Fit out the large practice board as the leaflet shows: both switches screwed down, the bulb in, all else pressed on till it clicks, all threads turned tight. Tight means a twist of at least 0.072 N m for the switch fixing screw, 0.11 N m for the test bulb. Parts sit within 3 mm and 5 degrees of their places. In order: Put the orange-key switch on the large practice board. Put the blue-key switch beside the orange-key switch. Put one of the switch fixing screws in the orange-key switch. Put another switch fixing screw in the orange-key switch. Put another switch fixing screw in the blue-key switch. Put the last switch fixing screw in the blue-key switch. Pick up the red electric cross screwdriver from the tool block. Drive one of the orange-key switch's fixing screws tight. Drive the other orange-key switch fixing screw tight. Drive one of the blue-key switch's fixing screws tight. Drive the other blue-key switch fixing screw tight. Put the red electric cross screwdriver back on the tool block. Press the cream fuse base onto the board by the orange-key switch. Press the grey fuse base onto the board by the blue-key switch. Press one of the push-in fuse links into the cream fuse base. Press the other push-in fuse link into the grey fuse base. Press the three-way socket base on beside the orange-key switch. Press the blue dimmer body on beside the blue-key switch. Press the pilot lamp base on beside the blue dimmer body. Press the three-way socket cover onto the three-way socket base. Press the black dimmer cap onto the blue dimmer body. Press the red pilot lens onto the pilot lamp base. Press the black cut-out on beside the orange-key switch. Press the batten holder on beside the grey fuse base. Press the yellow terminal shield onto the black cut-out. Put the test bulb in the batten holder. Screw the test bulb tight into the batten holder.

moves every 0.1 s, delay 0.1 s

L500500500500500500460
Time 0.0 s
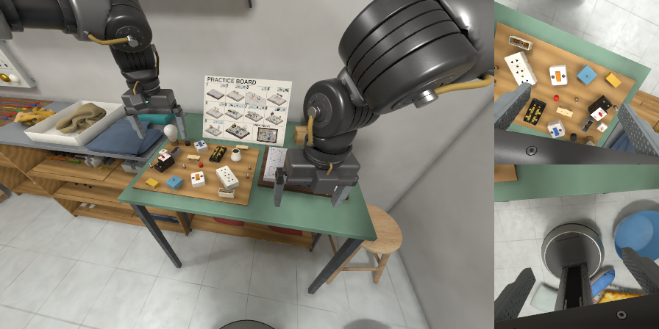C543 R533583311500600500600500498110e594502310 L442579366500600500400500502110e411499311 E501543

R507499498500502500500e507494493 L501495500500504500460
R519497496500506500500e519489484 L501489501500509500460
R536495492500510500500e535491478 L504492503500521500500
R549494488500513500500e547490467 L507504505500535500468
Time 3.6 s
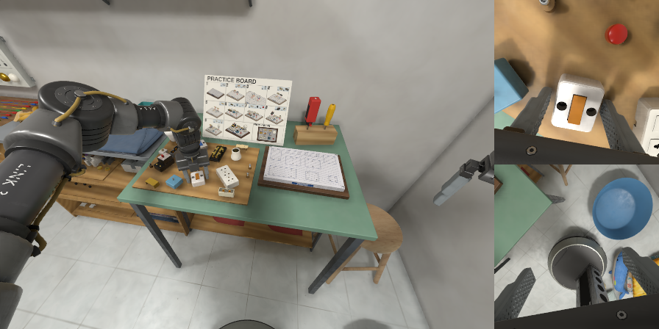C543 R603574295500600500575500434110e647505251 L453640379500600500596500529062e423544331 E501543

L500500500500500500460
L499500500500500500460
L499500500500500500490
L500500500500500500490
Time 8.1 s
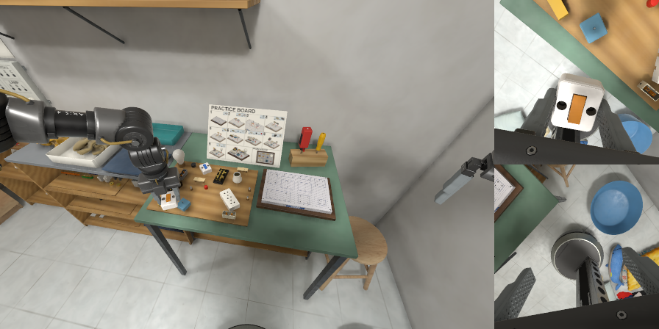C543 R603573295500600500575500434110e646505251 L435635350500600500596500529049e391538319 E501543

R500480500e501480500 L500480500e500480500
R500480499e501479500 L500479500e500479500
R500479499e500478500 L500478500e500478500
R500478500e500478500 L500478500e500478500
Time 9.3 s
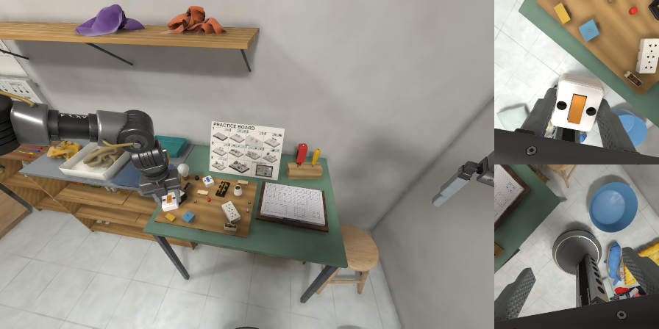C543 R603575295500600499576500434110e647506251 L435638350500600500596500529049e391539319 E501543

R500499501
hold
hold
hold
B501500497
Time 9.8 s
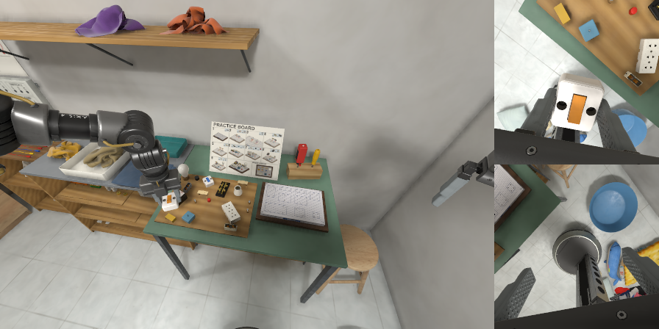C543 R603575295500600499575500434110e647505251 L435637350500600500596500529049e391538319 E501543

B503500489
L500499500 B506500477
R501500500 B510500465
L502500501 B513499454
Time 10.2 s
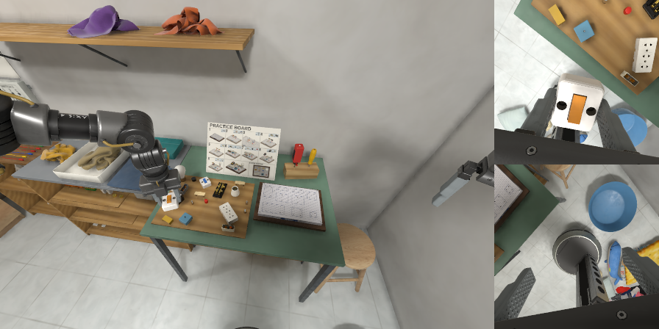C543 R603575295500600500575500434110e647505252 L435637350500600500596500529049e392538320 E501543

B516499443
R502501500 L502500501 B519499435
R502500499 L502499500 B521499429
B522498424
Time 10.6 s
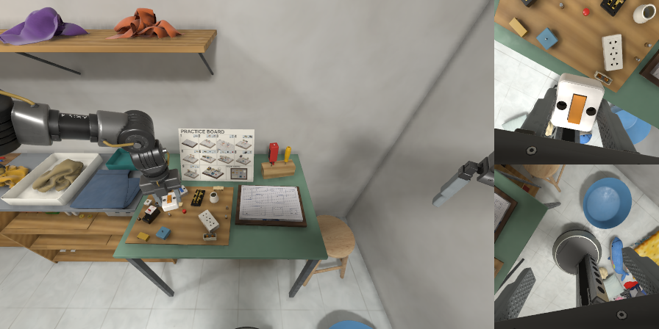C543 R603575295500600500575500434110e647505251 L435637350500600500596500529049e391539319 E501543

L501499500 B523498419
B523498420
B522498424
B521498425
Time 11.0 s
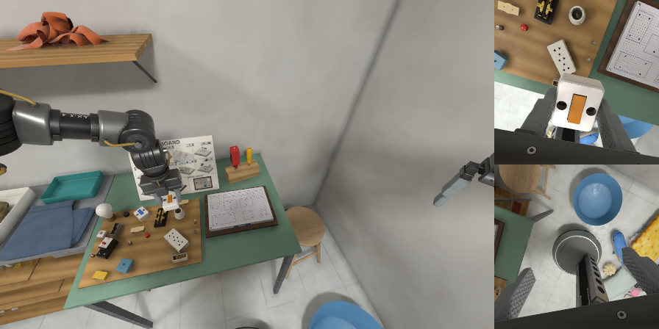C543 R603575295500600500575500434110e647505251 L435637350500600500596500529049e392538319 E501543

B520498429
B518499437
B516499446
B513499454
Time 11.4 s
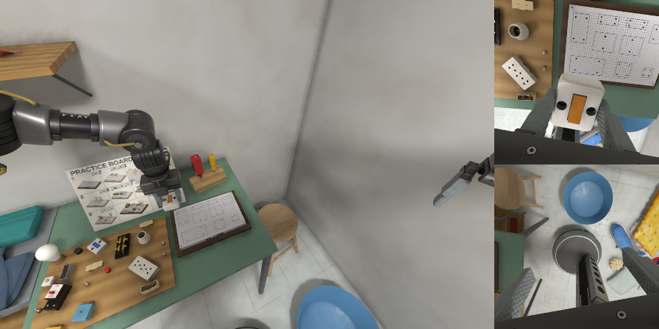C543 R603575295500600500575500434110e647505251 L435637350500600500596500529049e391538319 E501543

L498500499 B510499465
B507500478
R498499499 L498499498 B503500490
R497499500 L498499498
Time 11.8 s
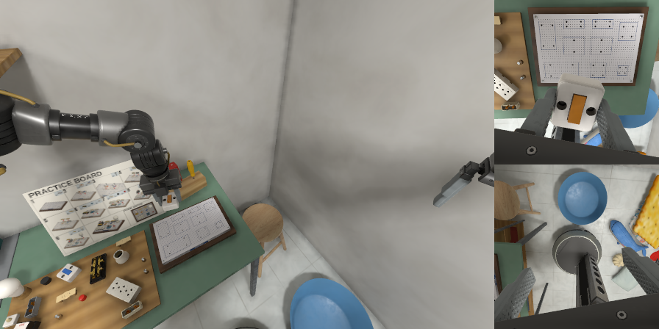C543 R603575295500600499575500434110e647505251 L435637350500600500596500529049e391538319 E501543

hold
hold
L500500500
hold
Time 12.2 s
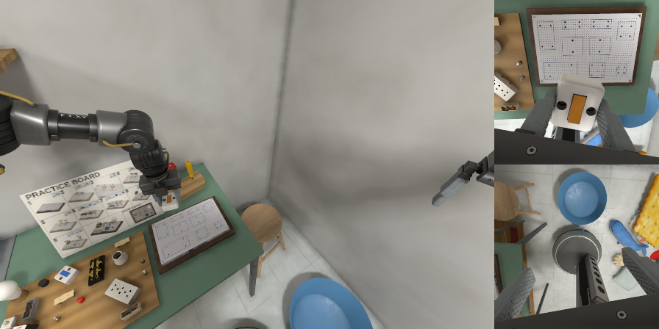C543 R603575295500600500575500434110e647505252 L435637350500600500596500529049e391538320 E501543

hold
hold
hold
L498509501500491500500
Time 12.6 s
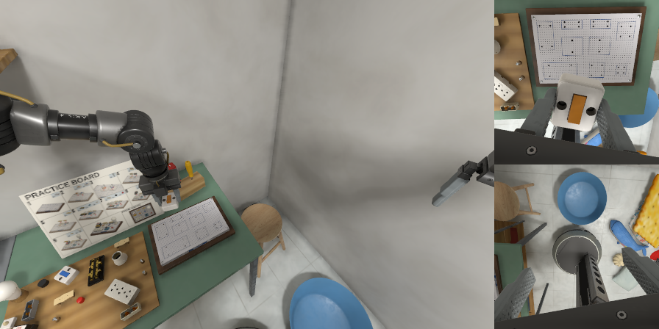C543 R603575295500600499575500434110e647505251 L435637350500600500596500529049e391538319 E501543

L497519503500480500500
L495532505500468500500
L493540507500459500500
L492545507500454500500
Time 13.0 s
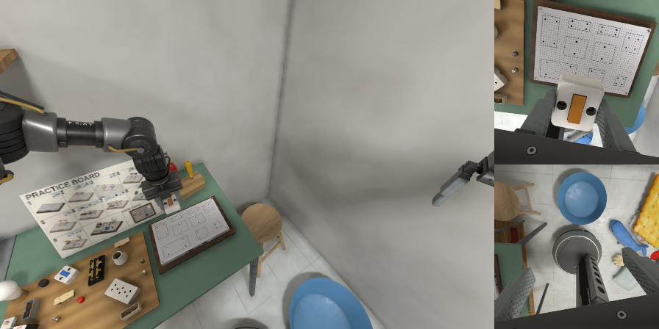C543 R603575295500600500575500434110e647505252 L434645351500600500585500553049e391545320 E501543

L491546507501453500500e503538503
L492547507501453500500e504538501
L492546507501454500500e505537499
L493546507501454500500
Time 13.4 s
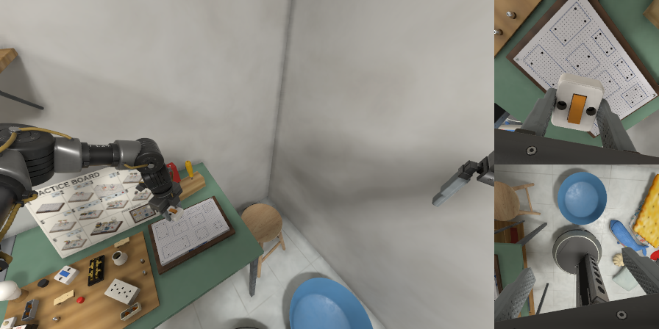C543 R603574295500600500575500434110e647505251 L430664354500600499533501594049e392560321 E501543

L493547507501455500500
L493547506500459500500
L494543506500465500500
L497534504501477500500
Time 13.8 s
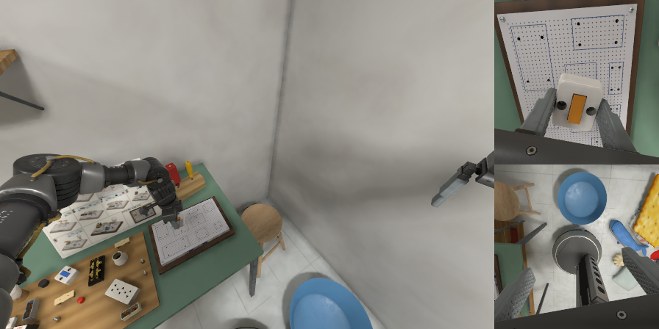C543 R603575295500600500575500434110e647505251 L427685357500600499469501595049e396578320 E501543

L498524501501489500500
L500512501501496500500
hold
L500499500
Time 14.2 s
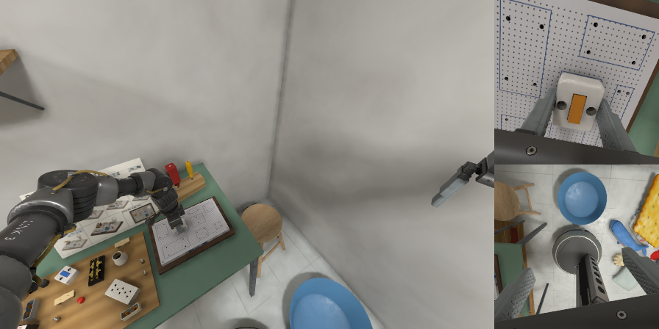C543 R603575295500600500575500434110e647505251 L426696358500600500449500586049e400587318 E501543

hold
L500500500
L500503500
L501505500
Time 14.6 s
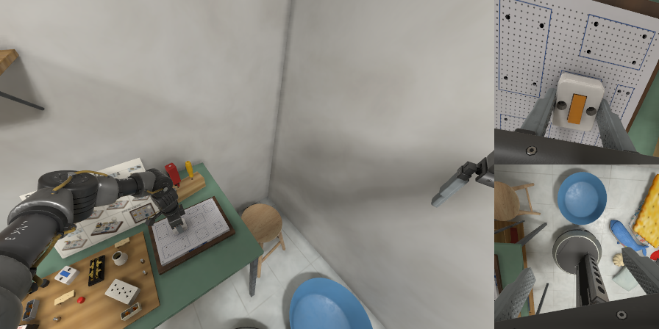C543 R603575295500600500575500434110e647505252 L426696358500600500449500586049e400587318 E501543

L501505500
L500504500
L500503500
hold
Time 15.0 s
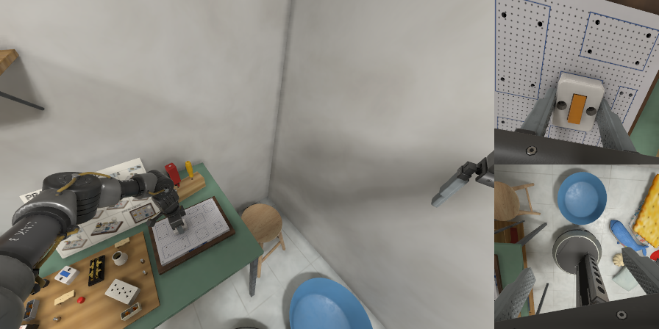C543 R603575295500600499575500434110e647505252 L426697358500600500449500586049e401589318 E501543

hold
hold
L500500500
hold
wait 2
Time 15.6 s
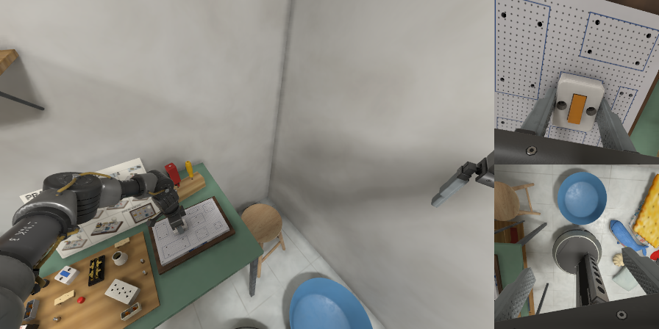C543 R603575295500600499575500434110e647505252 L426697358500600500449500586049e401589318 E501543

L500500500500500500510
L500500500500500500507
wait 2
L500495500
L500483500
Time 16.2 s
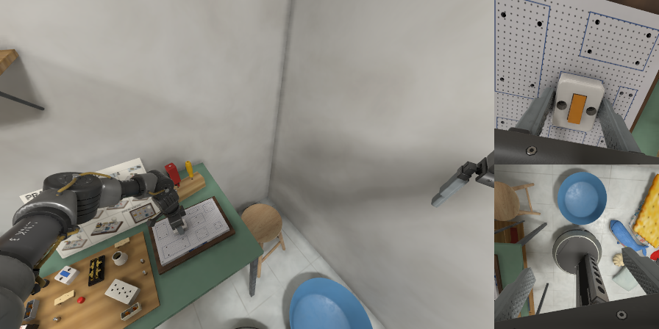C543 R603575295500600500575500434110e647505252 L426697358500600500449500586056e401589318 E501543

L492472496500502500500
L474468487500506500500
L455474479500511500500
L444486474500513500500
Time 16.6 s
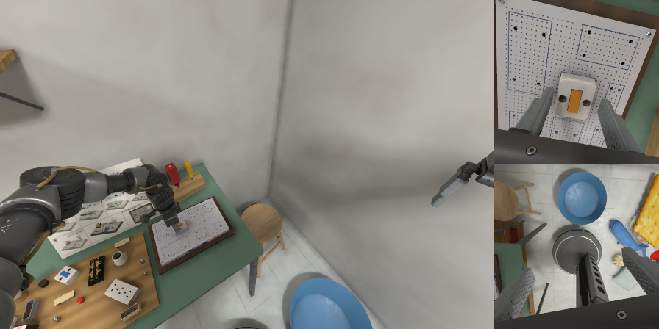C543 R603575295500600499575500434110e646505251 L422688356500600500452500588056e392582316 E501543

L438496471499514500505e456485471
L438501471499515500500e460487469
L438501471500515500500e462488467
L439501472500515500500e466490466
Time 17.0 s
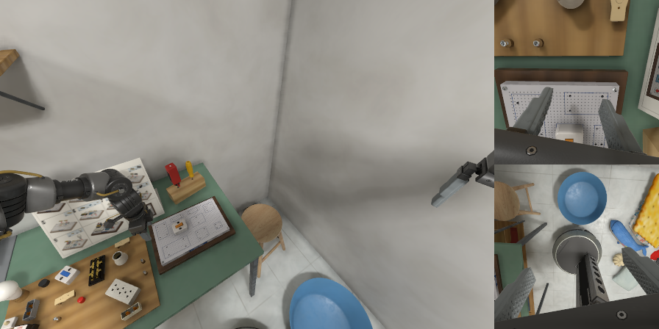C543 R603575295500600500575500434110e647505252 L398684345500600500471500596061e374575305 E501543

L439501472500515500500e470491466
L438501470500515500500e473492467
L438501470500515500500e477492470
L437501471500515500500
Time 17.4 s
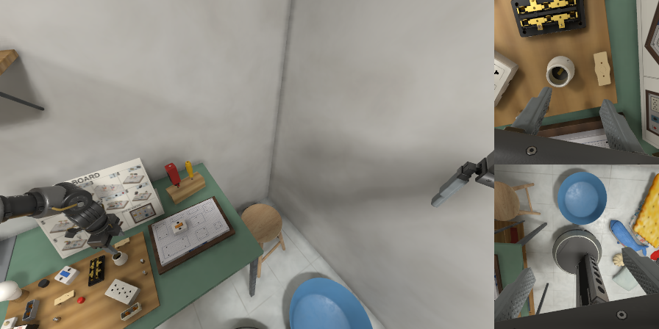C543 R603575295500600499575500434110e647505252 L372685333500600500493500600061e360571291 E501543

L439501472500515500500
L439502471500515500500
L441505472500514500500
L446512475500513500500e497513487
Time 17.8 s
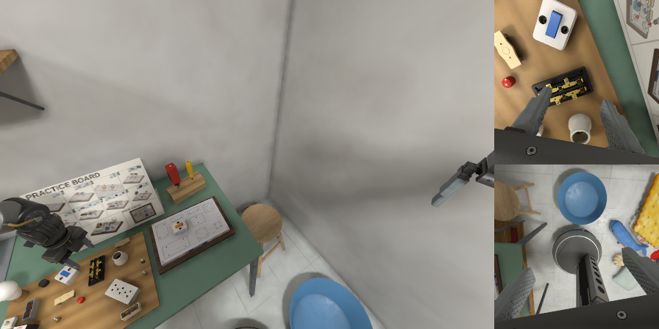C543 R603575295500600500575500434110e647505252 L345685321500600500515500599061e353569280 E501543

L457517480500510501500e501521493
L476520489500506501500
L491518496
L499510500
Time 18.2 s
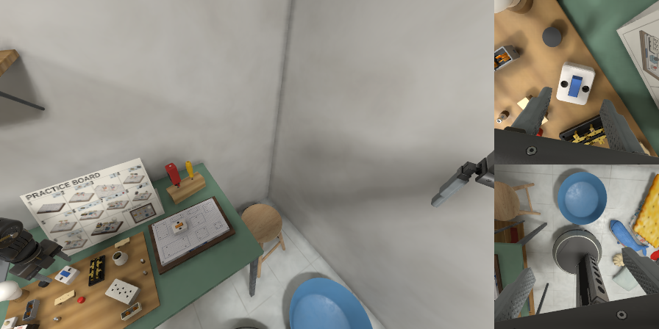C543 R603575295500600500575500434110e647505252 L328692312500600500529500596061e354576277 E501543

hold
hold
hold
L500508499
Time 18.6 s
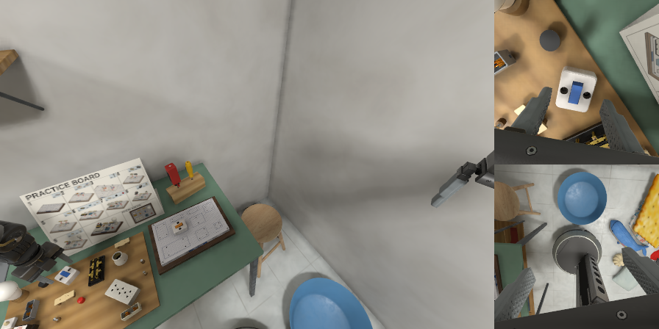C543 R603575295500600499575500434110e647505252 L327695312500600500530500596061e354579277 E501543

L501516499
L501520499
L501519500
L501515500
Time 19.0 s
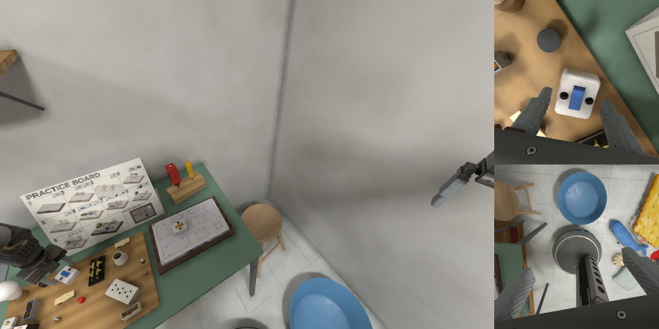C543 R603575295500600500575500434110e647505252 L327700312500600500530500596061e357583279 E501543

L500510500
L499505500
L500502500500501500500
hold
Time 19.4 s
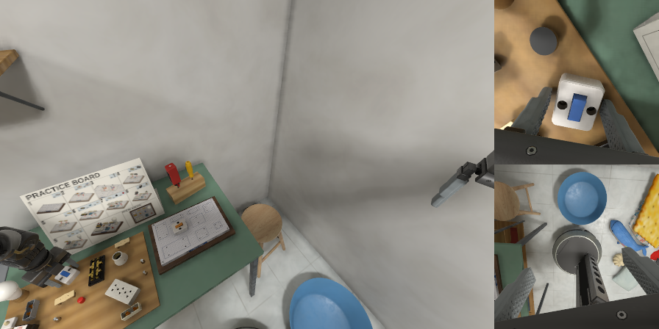C543 R603575295500600500575500434110e647505252 L327705312500600500530500596061e360589280 E501543

L501500500500500500460
L501500500500500500460
L500500499500500500460
L500500499500500500460
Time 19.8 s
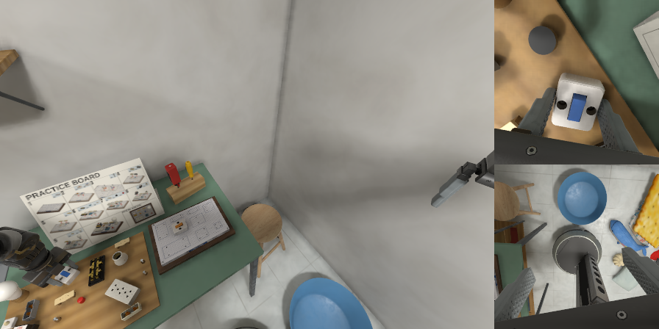C543 R603575295500600500575500434110e647505252 L328705312500600500530500595050e360589280 E501543

L500500500500500500490
L500500500500500500490
L500500500500500500490
hold
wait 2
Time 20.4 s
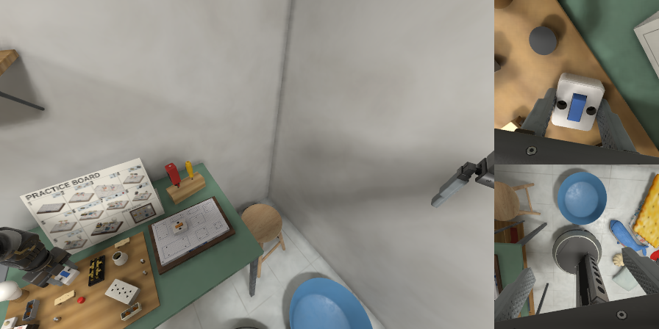C543 R603575295500600500575500434110e647505252 L328705312500600500530500595049e360589280 E501543

hold
L501487501
L505474503500503500500
L520469510500512500500
L538472518500521500500
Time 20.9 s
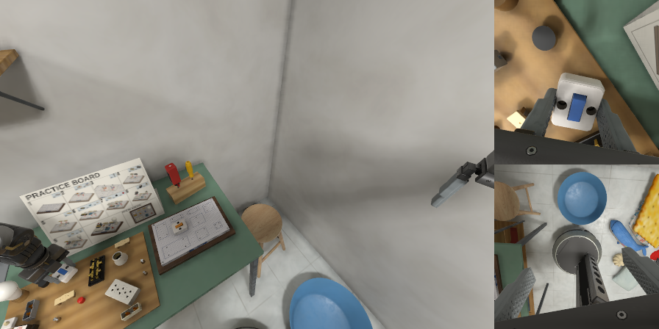C543 R603575295500600499575500434110e647505251 L329698313500600500533500594049e357583279 E501543

L549479524500527500500
L553488525499530499500
L554493527499531499500
L554494528500531500500
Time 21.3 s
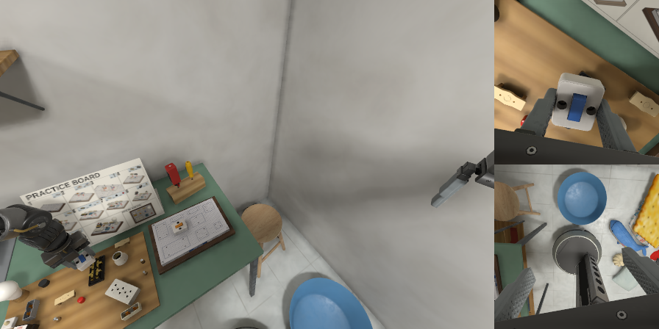C543 R603575295500600500575500434110e647505252 L349691322500600500567500574049e355574281 E501543

L553494526500530500500
L554494525500530500500
L554494525500530499500
L554494526500530499500e522503527
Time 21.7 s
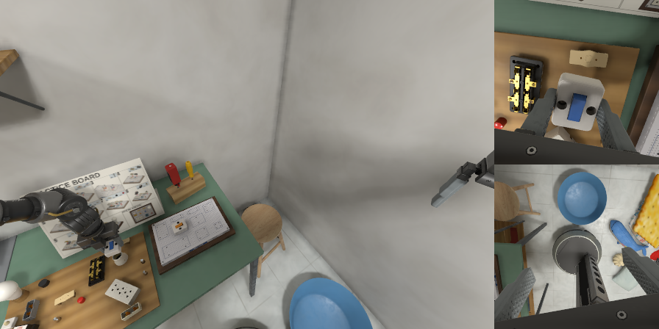C543 R603575295500600500575500434110e647505252 L372688333500600500593500538049e361572292 E501543

L554494527500531500500e525504528
L553495526500530500500
L554494526500530500500
L554494526500530500500
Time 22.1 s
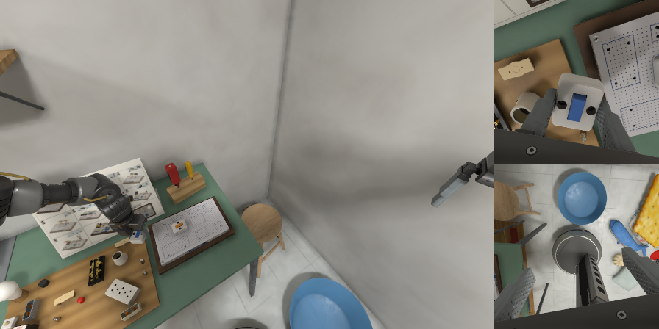C543 R603575295500600499575500434110e647505252 L395686344500600500600500494049e372573304 E501543

L553494526500530500500
L555494527500531500500
L553494526500530500500
L554495526500530500500
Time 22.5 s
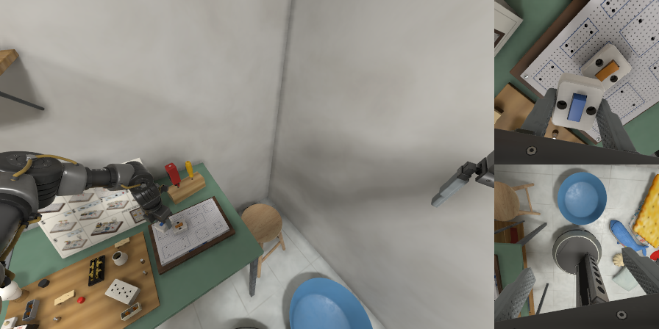C543 R603575295500600500575500434110e647505252 L417683356500600500587500451049e388572317 E501543

L554497526500531500500
L551503525501529500500
L540516519501523500500
L526528512500515500500
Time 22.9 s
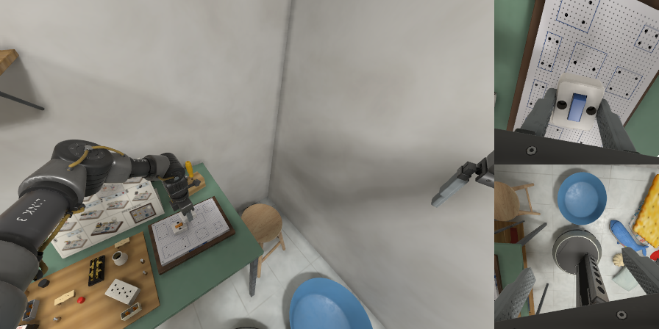C543 R603575295500600500575500434110e647505252 L439684366500600500559500419049e410573327 E501543

L512529506
L503523502
L498513500501500500500
hold
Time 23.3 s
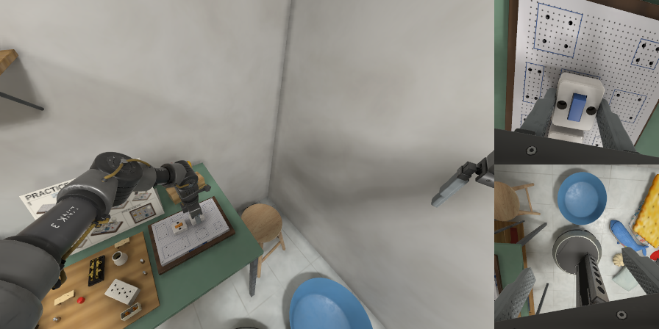C543 R603575295500600499575500434110e647505251 L444695368500600499551500414049e423582327 E501543

hold
hold
L501503500
L500507500
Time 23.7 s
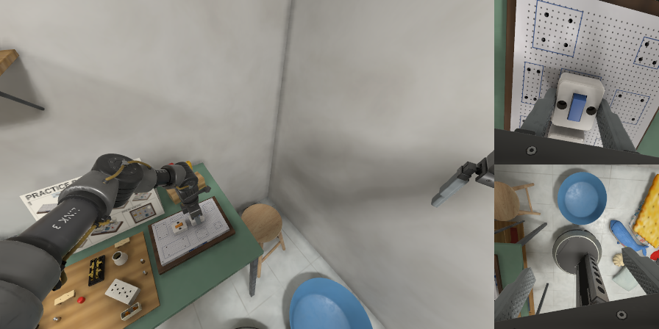C543 R603575295500600500575500434110e647505252 L443695368500600500551500414049e423583327 E501543

L500508500
L499505500
hold
hold
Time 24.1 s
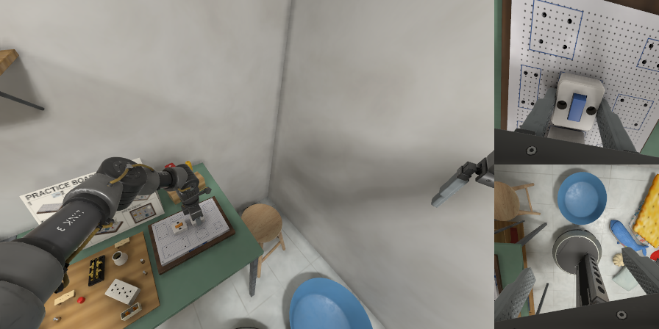C543 R603575295500600500575500434110e647505252 L444697369500600500551500414049e425585326 E501543

L499502500500500500510
L499502500500500500507
hold
L500500500
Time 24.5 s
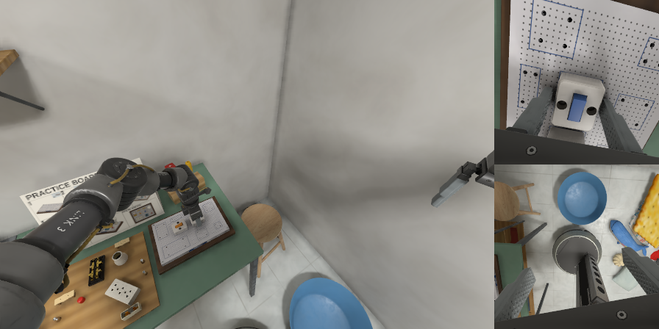C543 R603575295500600500575500434110e647505252 L443698368500600500551500414059e425586326 E501543

L500492500
L500479500
L492468494
L480464481
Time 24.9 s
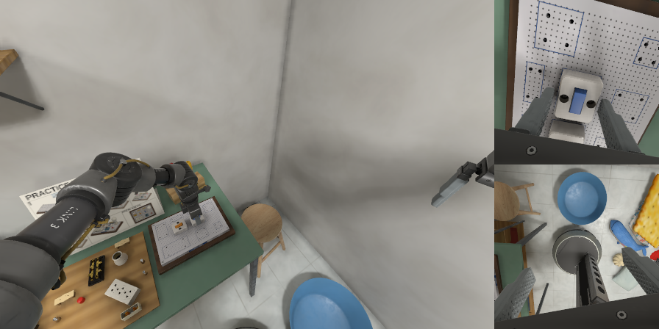C543 R603575295500600499575500434110e647505251 L443692368500600500551501414056e423582327 E501543

L464470468
L454485458e432485478
L448496453499500499464e434498471
L445501452e438500466
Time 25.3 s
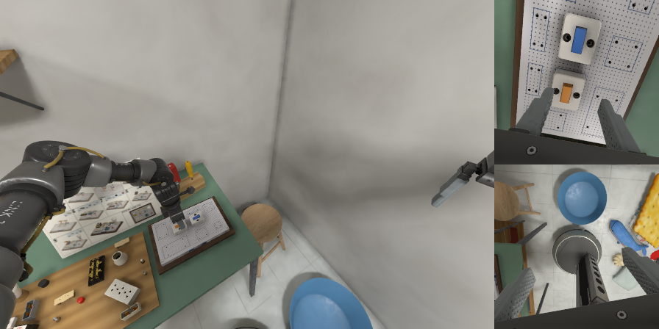C543 R603575295500600499575500434110e647505252 L428682354500600501551501414056e400571323 E501543

L448502453e444499463
L448503452e445502457
L451506456e453504457
L455513459e464505462
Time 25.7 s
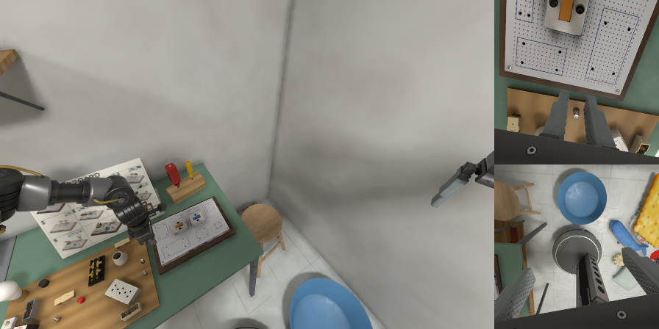C543 R603575295500600499575500434110e647505251 L406683335500600500551500414020e375571307 E501543

L467519470
L481521484
L493517495
hold
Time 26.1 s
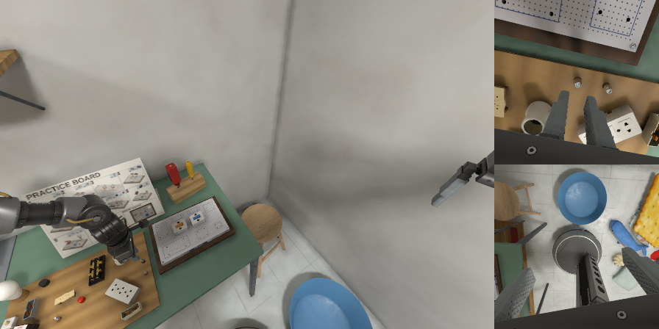C543 R603575295500600500575500434110e647505252 L394691325500600500551500414020e365574296 E501543

hold
hold
hold
L500508499
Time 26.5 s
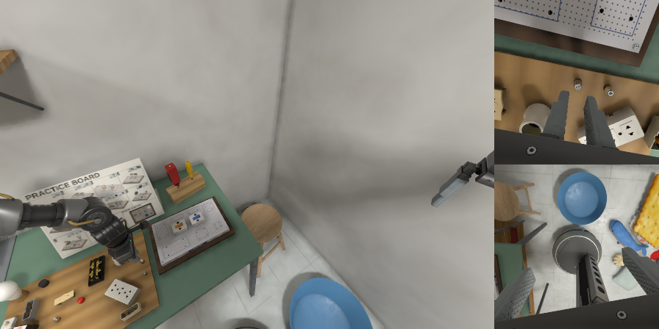C543 R603575295500600500575500434110e647505252 L394692324500600500551500414020e365575296 E501543

L500515499
L501519500
L500518500
L501514499
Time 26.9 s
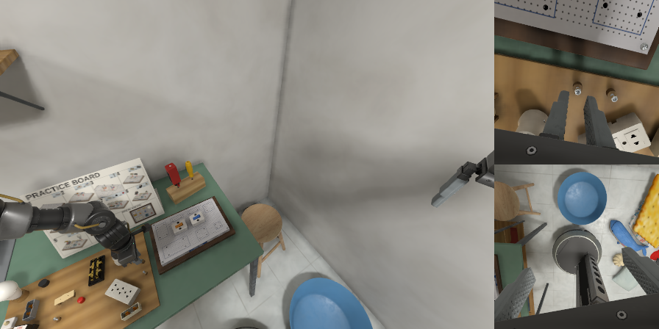C543 R603575295500600499575500434110e647505251 L394698324500600500551500414020e367579297 E501543

L500509499
L500505500
L500502500
hold
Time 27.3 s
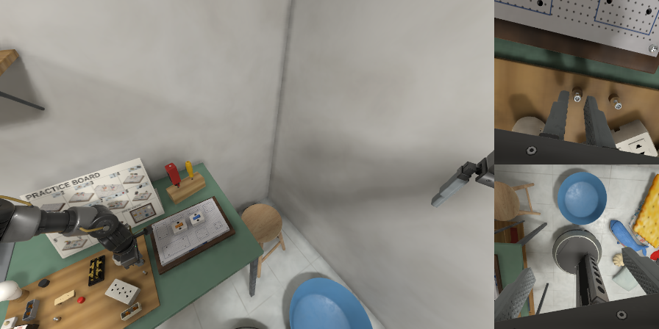C543 R603575295500600500575500434110e647505252 L394702324500600500551500414020e369582298 E501543

L500499500500500500494
hold
hold
L500500500500500500495
hold
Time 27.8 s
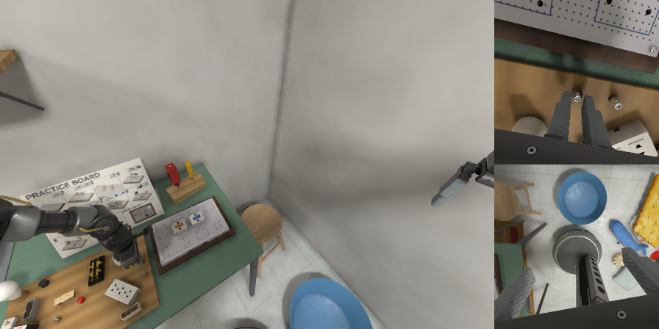C543 R603575295500600500575500434110e647505252 L394702324500600500551500414014e369582297 E501543

L500500500500500500497
hold
hold
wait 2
L500487500
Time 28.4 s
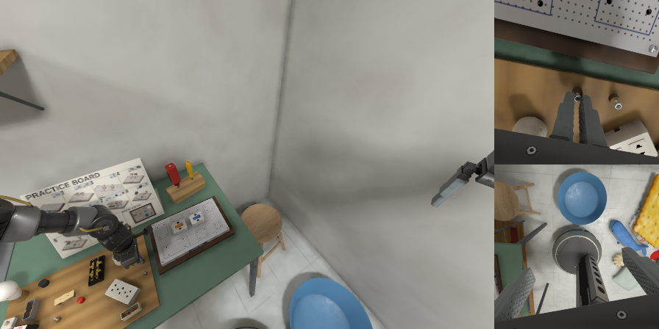C543 R603575295500600500575500434110e647505252 L394702324500600500551500414008e369582297 E501543

L503474502500497500500
L513469510500484500500
L524472519500470500500
L532477526500460500500e516495520
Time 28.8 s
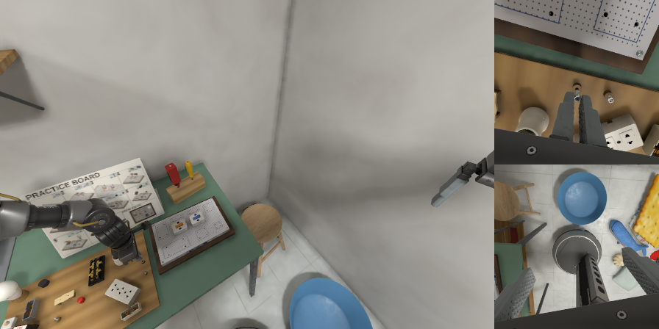C543 R603575295500600500575500434110e647505252 L396693326500600500559500419008e367577297 E501543

L535482528499456500500
L535486529499455501500
L535488528500455501500
L535490527500455500500
